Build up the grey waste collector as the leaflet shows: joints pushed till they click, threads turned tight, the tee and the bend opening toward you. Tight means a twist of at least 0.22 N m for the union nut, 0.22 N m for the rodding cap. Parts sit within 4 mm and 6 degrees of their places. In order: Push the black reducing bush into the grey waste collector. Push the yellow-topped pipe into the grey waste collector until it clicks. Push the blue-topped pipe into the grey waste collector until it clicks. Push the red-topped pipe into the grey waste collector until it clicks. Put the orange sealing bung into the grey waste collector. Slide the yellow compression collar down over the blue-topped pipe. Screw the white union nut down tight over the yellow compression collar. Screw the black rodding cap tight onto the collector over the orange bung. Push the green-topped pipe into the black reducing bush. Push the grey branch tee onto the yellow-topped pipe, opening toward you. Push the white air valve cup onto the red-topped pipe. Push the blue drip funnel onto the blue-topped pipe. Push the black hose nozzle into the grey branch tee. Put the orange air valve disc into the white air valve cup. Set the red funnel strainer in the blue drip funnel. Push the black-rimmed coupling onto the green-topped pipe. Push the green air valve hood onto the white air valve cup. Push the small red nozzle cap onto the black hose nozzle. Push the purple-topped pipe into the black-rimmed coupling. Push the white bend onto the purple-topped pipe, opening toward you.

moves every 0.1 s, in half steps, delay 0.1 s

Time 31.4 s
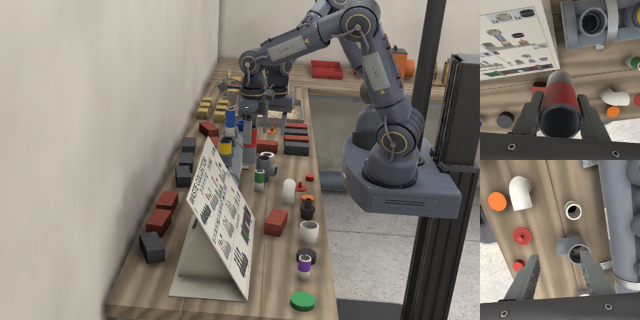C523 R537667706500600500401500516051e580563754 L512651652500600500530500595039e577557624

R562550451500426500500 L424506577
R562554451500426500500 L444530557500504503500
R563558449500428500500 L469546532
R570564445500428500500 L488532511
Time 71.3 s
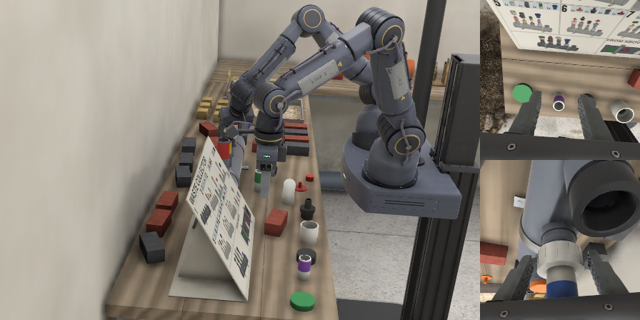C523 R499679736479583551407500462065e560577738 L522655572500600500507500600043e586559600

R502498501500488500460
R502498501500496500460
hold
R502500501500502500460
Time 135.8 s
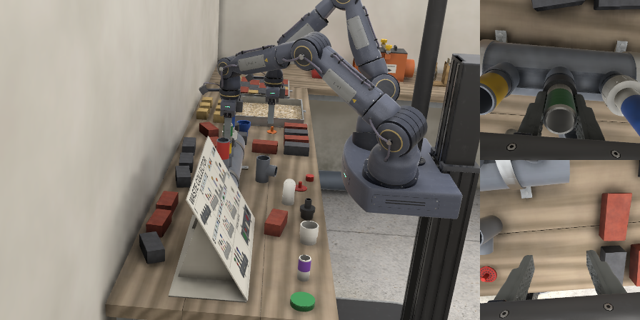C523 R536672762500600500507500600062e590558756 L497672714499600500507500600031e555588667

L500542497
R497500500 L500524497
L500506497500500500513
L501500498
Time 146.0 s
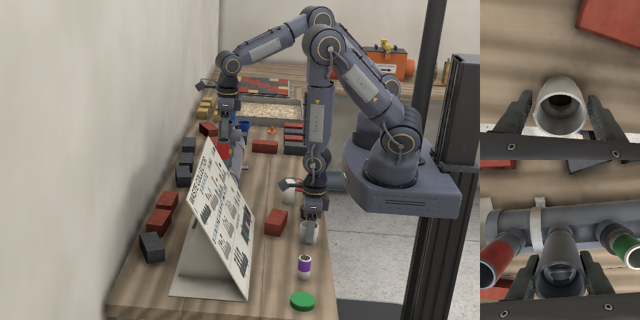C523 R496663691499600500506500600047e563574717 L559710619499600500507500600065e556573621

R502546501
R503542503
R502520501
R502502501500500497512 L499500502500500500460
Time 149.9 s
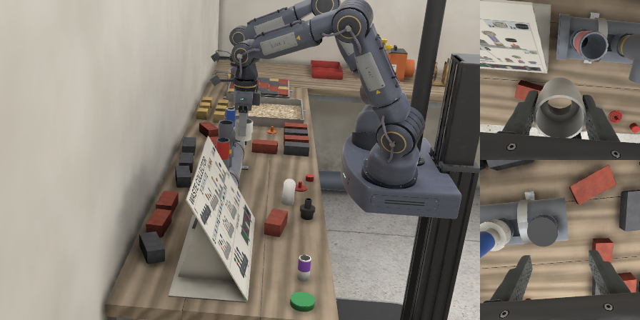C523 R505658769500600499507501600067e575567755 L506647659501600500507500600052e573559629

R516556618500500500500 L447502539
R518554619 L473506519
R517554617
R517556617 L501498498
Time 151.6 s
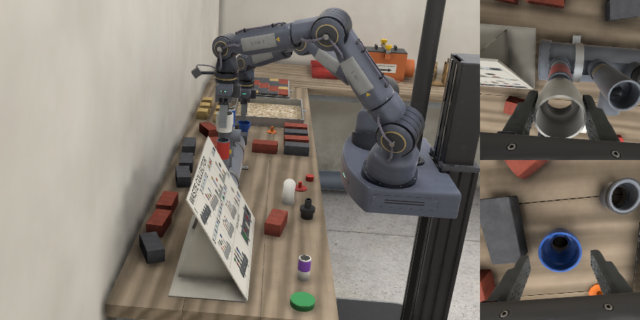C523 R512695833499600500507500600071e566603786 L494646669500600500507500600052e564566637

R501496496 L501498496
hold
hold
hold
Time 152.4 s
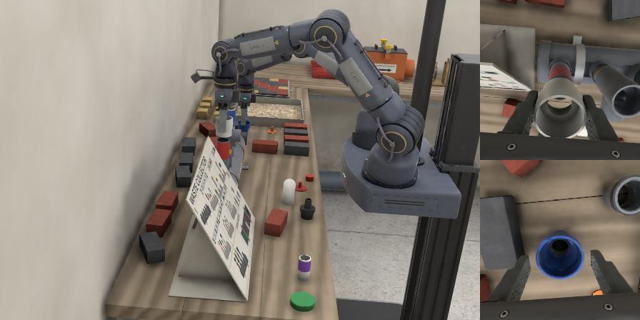C523 R512701834500600500507500600071e566606787 L494651669500600500507500600052e563567637

R503526497 L503530497
L503530497
L503526497
L503522497
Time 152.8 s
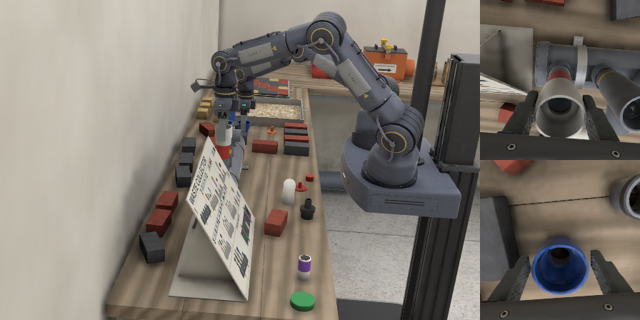C523 R512706833500600500507500600071e565610788 L494658669500600500507500600052e561569638

L501524498
L503526497
L503534497
L503542497
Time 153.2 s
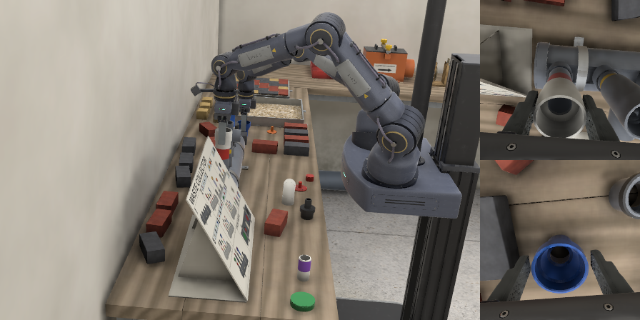C523 R513706833499600500507500600071e565610788 L494659669499600500507500600052e560570638

L504544498
L504538498
L505514497
R500498497500500500460 L505494497500498497512
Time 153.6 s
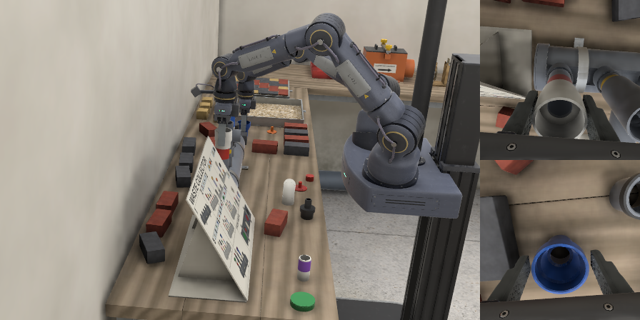C523 R512706833499600500507500600071e564611787 L494661669499600500508500600052e559570638

R501496498500500500460 L505490497
R504494498500500500460
R504494498500500500460 L504492498
R503496497500500500490
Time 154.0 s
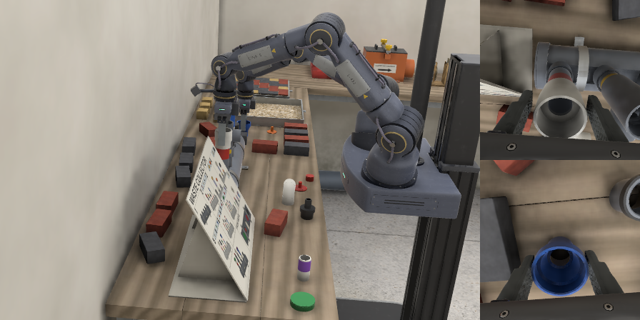C523 R512706833500600500507500600058e565610788 L494660669500600500507500600064e560570638

R501498498500500500490
R501498498500500500490
hold
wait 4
R503468497 L503472497
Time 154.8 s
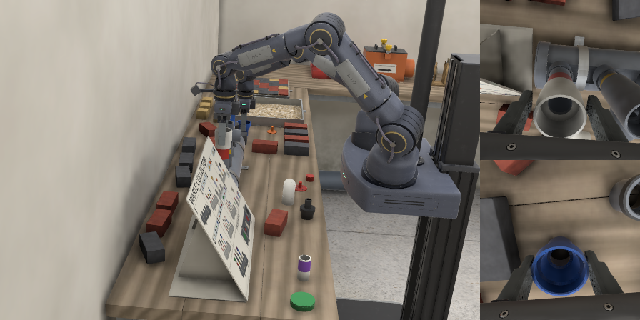C523 R512706833500600499507501600058e565611788 L494659669500600500507500600064e560570638

R503436497 L504444498
R501404490 L514432496502502501500
R499388480 L528442493500506500496
R496380462e510424464 L557474486500512500500
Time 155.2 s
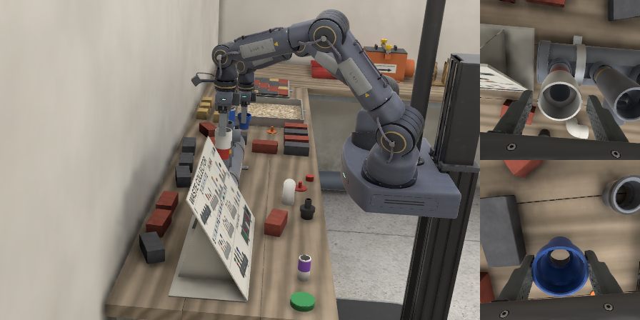C523 R512695833500600500507501600058e566603786 L495650669500600500507500600064e563567637

R495388445 L585512482500518500491
R493398427 L599540478500522500500
R489408416 L604556479500526500487
R488424404 L601564479500528500500
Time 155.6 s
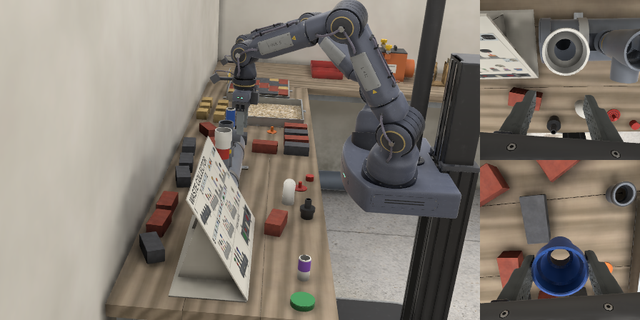C523 R511671822500600500507500600058e570586777 L511651666500600500519500598055e573559631

R486434397500500500500 L598566480500530500494
R486442392 L598568480500530500500
R486448386 L598570480500530500495
R485452383 L595572480500530500500
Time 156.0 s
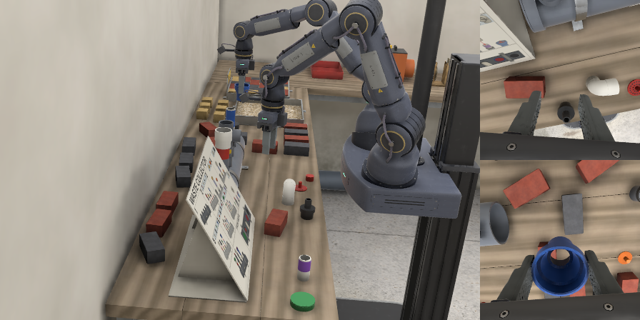C523 R508657801500600500507500600058e574573767 L532665662499600500540500592044e580556626

R485454380 L597574481500530497496
R485456383 L592576480500526497500
R483456383 L587578483500522500500
R484456382 L571572486500518500500
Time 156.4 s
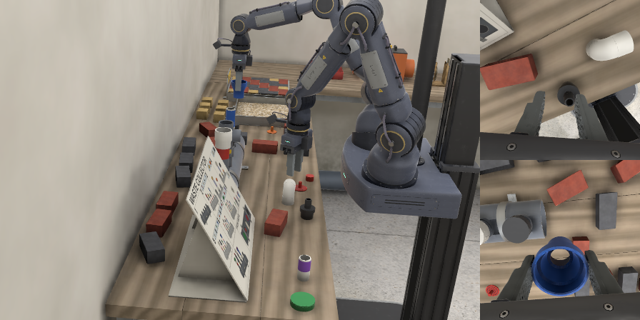C523 R504647777500600500507500600058e577566757 L551681658500600500559500581035e579556627

R487458385 L549560490500512500500
R485464383 L525536496
R484470385
R488488402 L501500498
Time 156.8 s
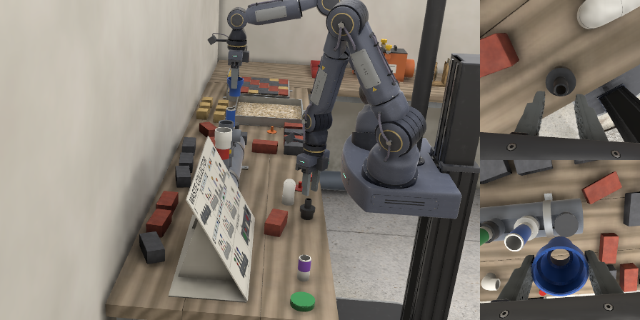C523 R501639752500600500507500600058e578563748 L562694656500600500566500575035e573560639

R491502425
R496508462
hold
hold
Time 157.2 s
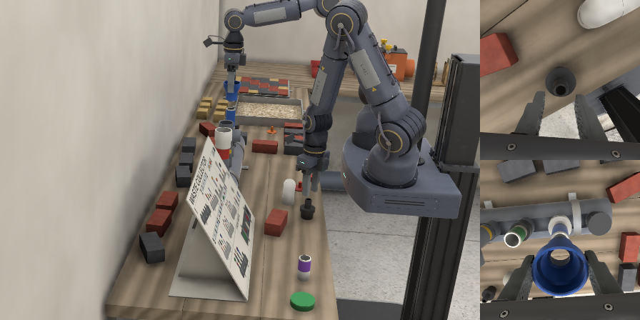C523 R499638736500600500507500600058e575563741 L562694656500600500566500575035e573560639

R503498500
hold
hold
R502516501 L499524502
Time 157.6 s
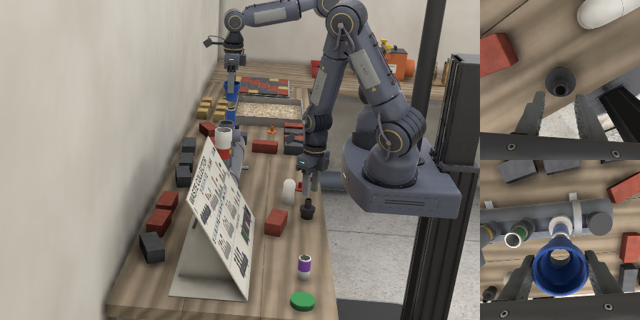C523 R499638736500600500507500600058e575563741 L562694656500600500566500575035e573560639

R503532500 L497548503
R502538501 L497556503
R503532500 L500548500
R503528500 L504530498
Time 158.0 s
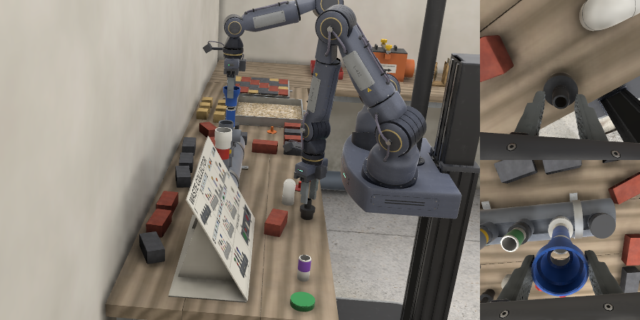C523 R499644736500600500507500600058e574564741 L562702656500600500566500575035e567566648

R504530498
R501526498
R501522498
R501524498
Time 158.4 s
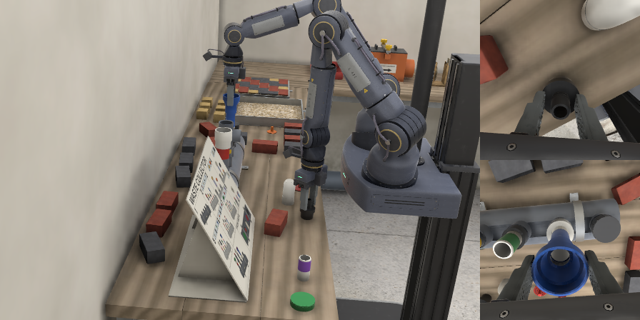C523 R499650736500600500507500600058e573565741 L562706656500600500566500575035e564569653

R501526498
R503534500 L500500500
R503542500
hold
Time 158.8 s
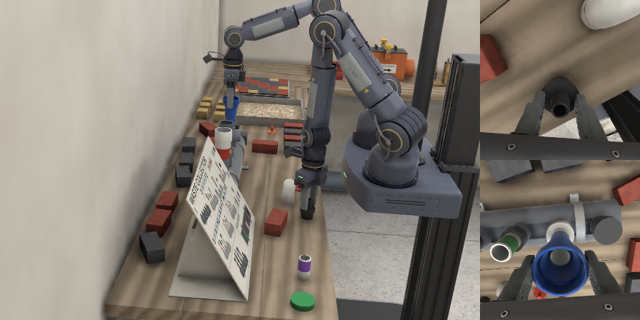C523 R499652736499600500507500600058e572566742 L562706656500600500566500575035e564569653

R504538498
R504520498
R504500498500500497513 L500498500500500500465
R504496498 L500498500
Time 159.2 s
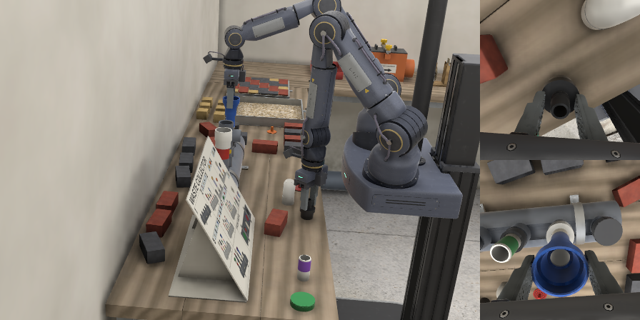C523 R498652736498600500507500600058e572565742 L562706656500600500566500575035e564569653

hold
hold
hold
hold
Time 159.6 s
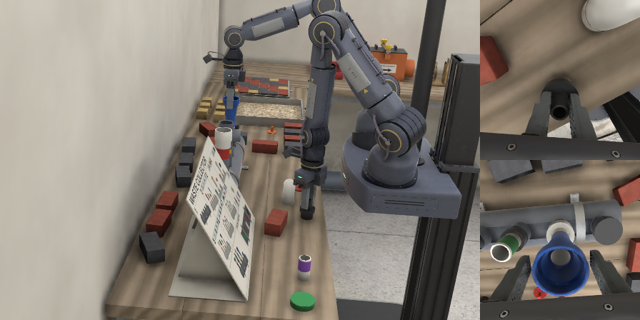C523 R499652736499600500507500600071e572565742 L562706656500600500566500575020e564569653

hold
hold
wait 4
R503468500 L503472500
R504438501 L500442500
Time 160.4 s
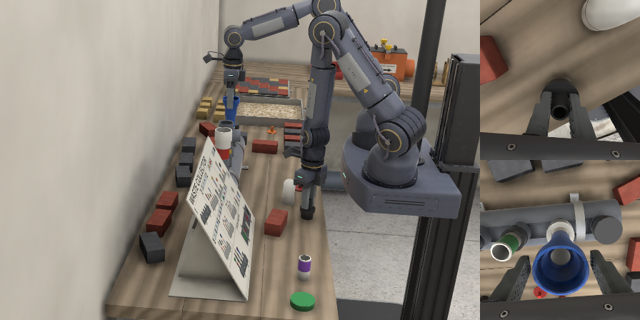C523 R499651736500600500507500600071e572565741 L562706656500600500566500575020e564569653

R509422505 L499412502500498500500
R517434515500500500495 L492398503500494500500
R534462546 L478388510500490500500
R555496577500500500490 L464390519500488500500
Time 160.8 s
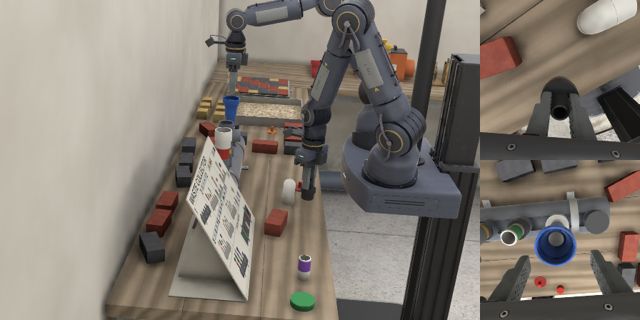C523 R501637738499600500507500600071e577562743 L560687657499600500564500577020e576557634

R562526600 L454396528500488500500
R559540608500500500494 L441400533500486500500
R552550610 L430412537500486500500
R548554609501500498494 L423420542500486500500
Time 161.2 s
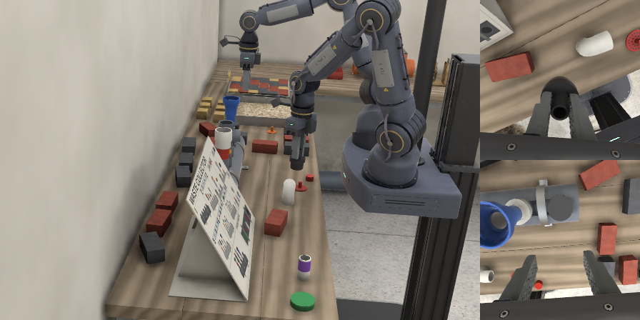C523 R513643760499600500507501600055e586559751 L549665663499600500556500583020e589552621

R545560609 L417428546500484500500
R542562606500500500494 L412434548500484500500
R539564604 L411440547500486500500
R539566604500500500494 L411444547500486500500
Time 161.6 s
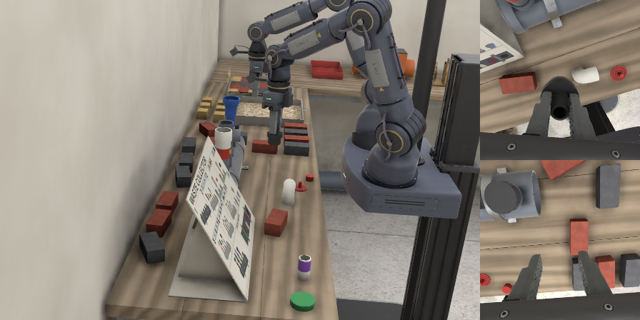C523 R522656783500600499507501600043e588560760 L531650673500600500546500589020e584554626

R538566605 L410446548502486501500
R538566605502500501494 L408448547502486501500
R536564604 L407450548502488501500
R538566605503500500495e475550547 L407456548500490503500
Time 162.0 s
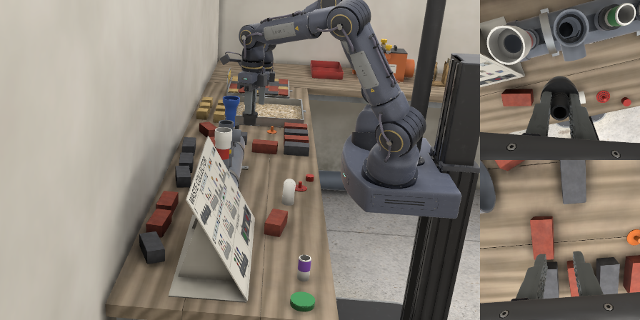C523 R529671806500600499507501600031e585567769 L511639683501600500537500593020e574559636

R538566605 L426478539500492503500
R538566605500500500496 L446496525
R538564605 L471502512502498501500
R536564601
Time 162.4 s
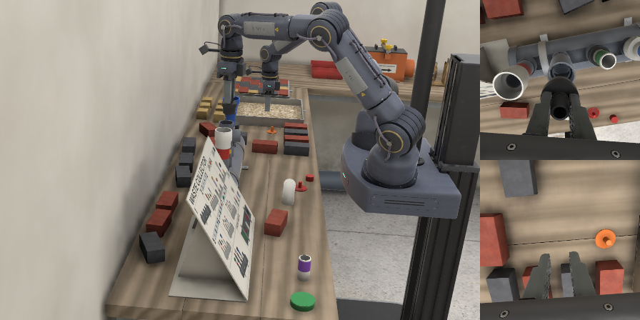C523 R537685829500600499507501600022e581578780 L497635691500600500533500594020e563569646

R531554583
R525542565
R515526543
R510516528502500501497
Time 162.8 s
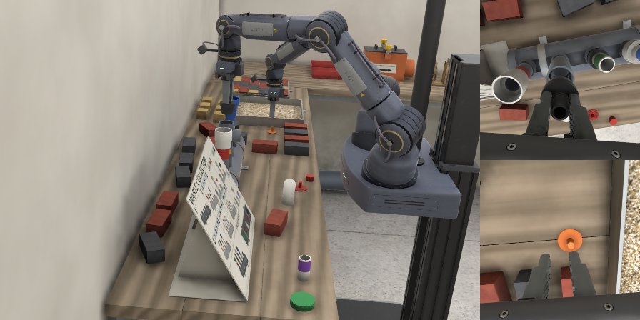C523 R543696846500600499507501600022e580593792 L496635691500600500533500595020e562570647

R505506512
hold
hold
hold
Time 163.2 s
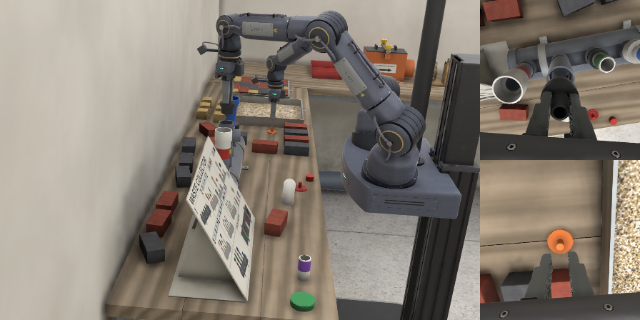C523 R543698849500600500506500600019e580596794 L496635691500600500533500595020e562570647

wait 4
R503496497
hold
hold
hold
R500516497 L501516498
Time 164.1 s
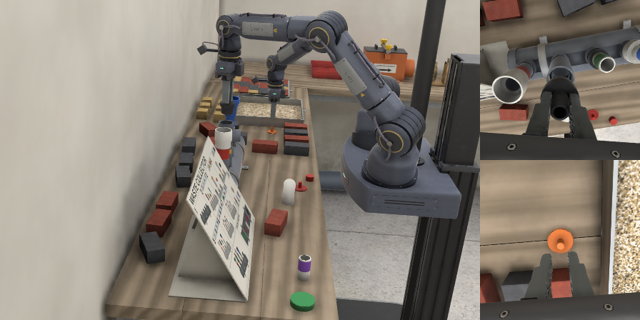C523 R543698848500600500507500600019e580596794 L496635691500600500533500595020e562570647

R500536497 L500534500
R501548498 L500538500
R501550498 L501530498
R501546498 L503530497
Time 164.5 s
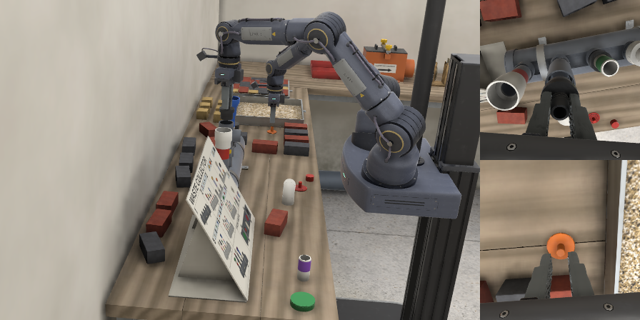C523 R543704848500600500507500600019e579600795 L496641691500600500533500595020e561571648

R503538497 L503530497
R501522498 L501528498
R501508498 L503526497
L503530497
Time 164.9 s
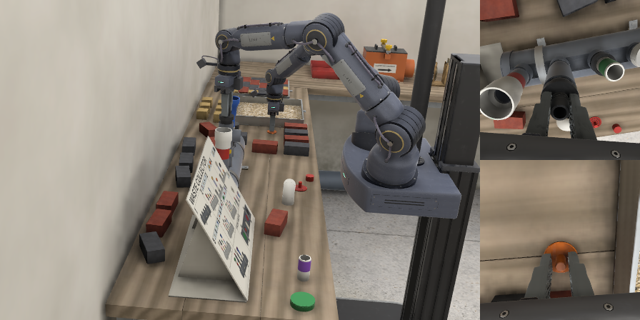C523 R543713848500600500507500600019e578605797 L496646691499600501533500595020e560571648

L503536497
L503542497
L503540497
L503542497
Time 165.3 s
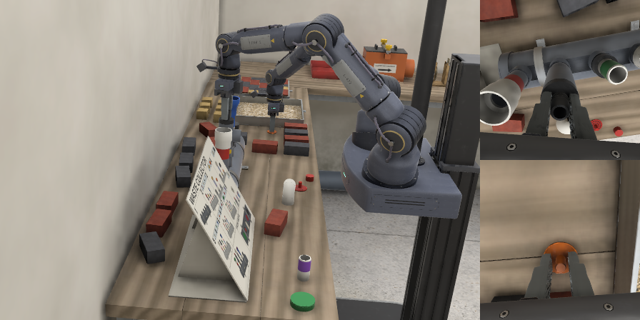C523 R543713848499600500507500600019e578606797 L496649691499600501533500595020e559572648

L504538495
L504520495498500496500
R498496499500500500481 L504500495498500496514
L505496497
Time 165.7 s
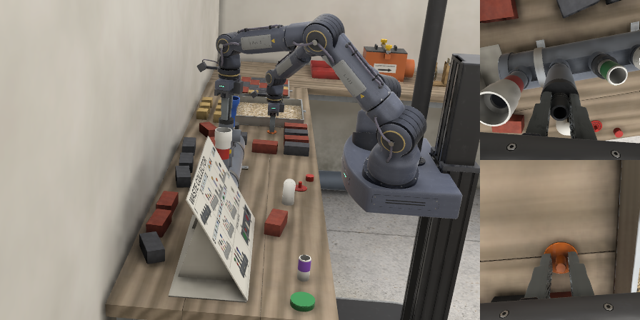C523 R543713848499600500507500600019e578606797 L495649691498600501532500595020e560572648

R503494497
hold
hold
hold
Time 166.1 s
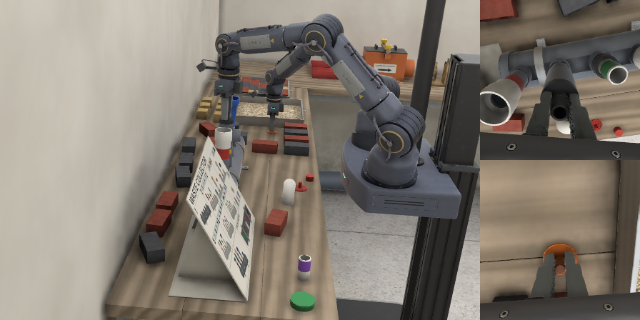C523 R543713848500600500507500600011e578605797 L496649691499600500532500595020e560572648

hold
hold
hold
hold
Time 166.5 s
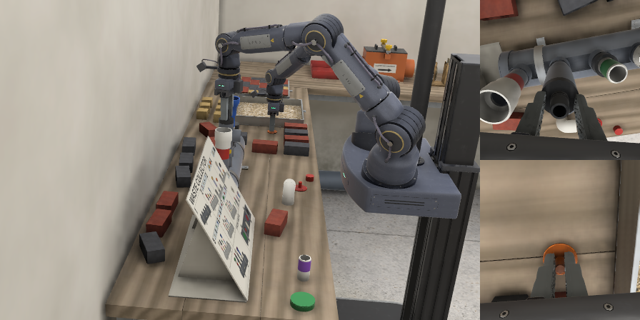C523 R543713848500600500507500600010e578605797 L496649691500600500532500595034e560572648

R501468498 L503472497
R503434497 L504446495
R502400489 L522438487500498500500
R501384477 L542454476500496500497
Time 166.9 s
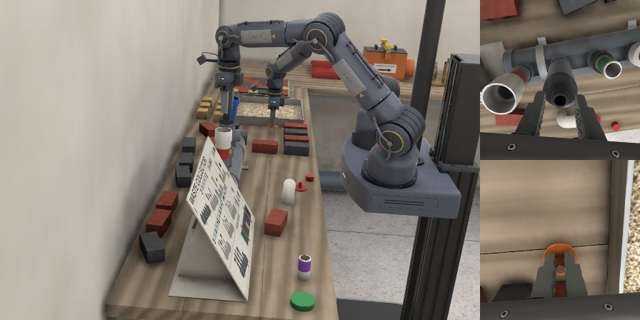C523 R543704848499600500507500600010e579601796 L496641691500600500532500595034e561571648

R499380456 L568486462500492500500
R496386435 L589516450500490500500
R494402412 L599538446500488500497
R494416398 L597548447500488500494
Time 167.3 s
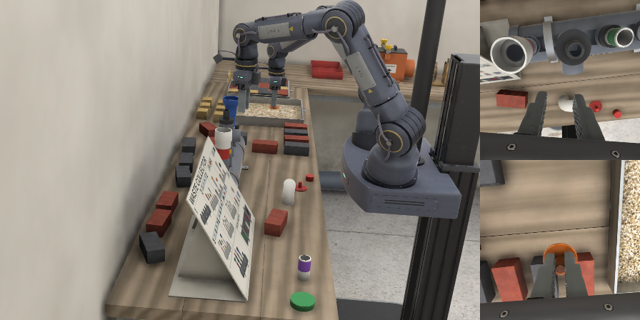C523 R542680838499600500507500600010e584582787 L511640683499600500527500596028e571561639

R493432387 L597556447500486500500
R491444380 L594558447501486498497
R492456376 L592558450501486498500
R491464374 L590560452498488499500
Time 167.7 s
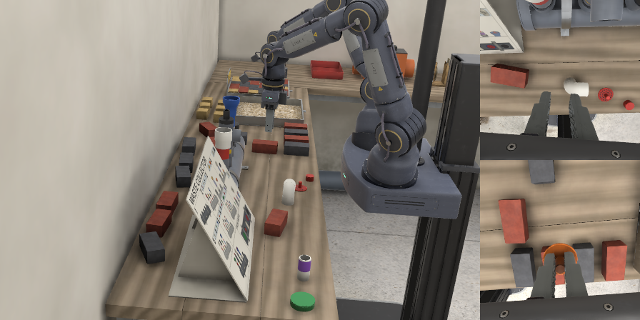C523 R541666814499600500507500600010e591566773 L531652672499600501517499599022e583554629

R490466372 L590566452498488499500
R489466373 L583568454500490500497
R485464372 L568566462500492500500
R484466376 L547556474500494500500
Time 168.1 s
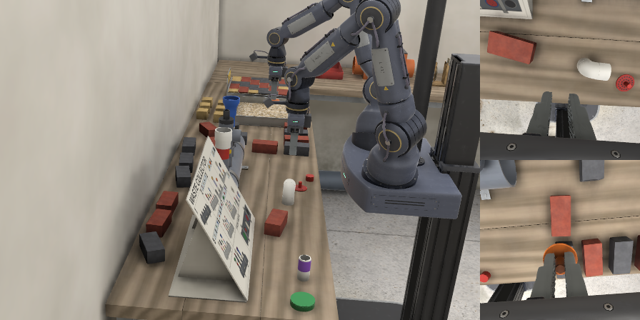C523 R538659787499600500506500600010e599558764 L549666663499600500509500600019e589552625

R478466374 L525536487
R475468374 L510512495
R471466376
R468466376
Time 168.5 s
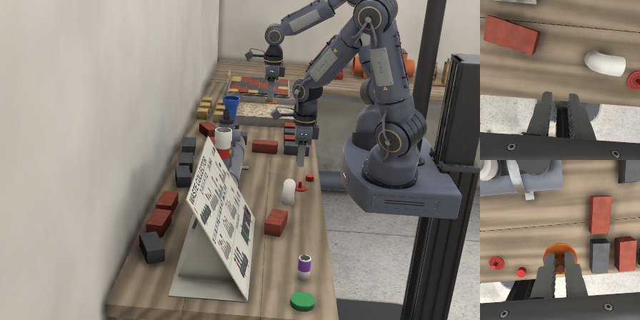C523 R533652761500600500506500600010e602555758 L554673661499600500506500600019e588552626

R463466379
R460468379e462500456
R457470382
R453468381
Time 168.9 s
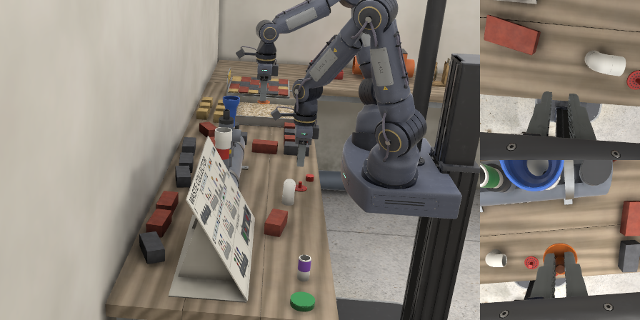C523 R525646735500600500506500600010e596554751 L554673661500600500507500600019e588552626

R450468384
R447468384
R447470387
R447470387
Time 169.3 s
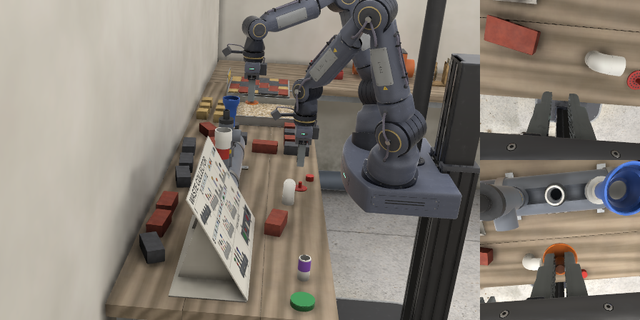C523 R514639710500600500506500600010e585557739 L553673661500600500507500600019e588552626

R447472384
R446478383
R447488381
R447500387
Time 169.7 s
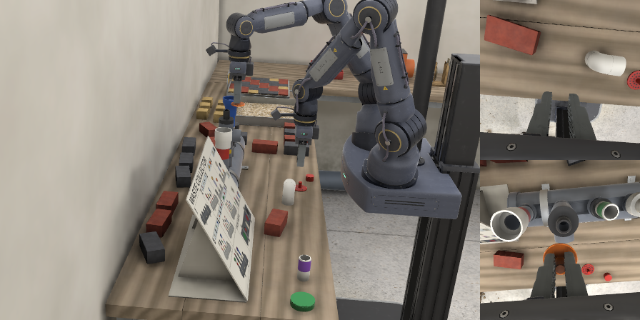C523 R502634685500600500506500600010e573564723 L554673660499600500507500600019e588552626

R459524413
R472542441
R487532472
R498510493
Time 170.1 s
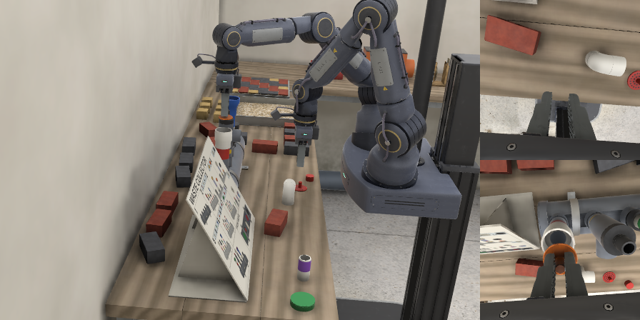C523 R494640669500600500506500600010e563578708 L553673660500600500507500600019e588552626

hold
R503498503
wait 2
R502500504
L500500503
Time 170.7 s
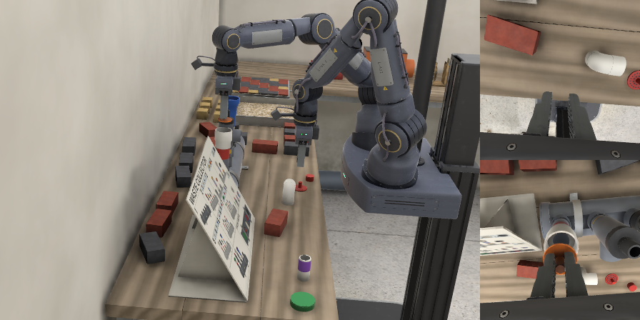C523 R494640668500600500506500600010e562578708 L554673660500600500507500600019e588552626

R502498504
hold
hold
hold
